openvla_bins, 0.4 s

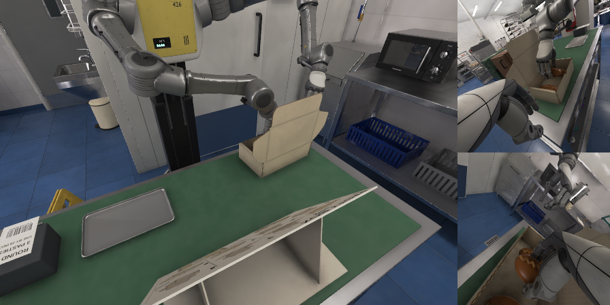R 184 -50 827, 2 84 55, 85 -31 43, 50, tips 13 17 134, 25 82 135, 7 84 135, -11 80 131. L 343 -211 939, -17 81 56, 13 -55 83, 29, tips 15 -28 134, 25 -73 136, 6 -73 136, -11 -74 131. Base. Camera 1420, -2 -78 -62

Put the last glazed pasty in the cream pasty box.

129 153 145 128 128 128 85 127 128 129 128 128 128 128 128 128 128 128 128 128 128 128 128 128 128 72 128 128 128 128 128 128 128 128 128 128 128 128 128 128 128
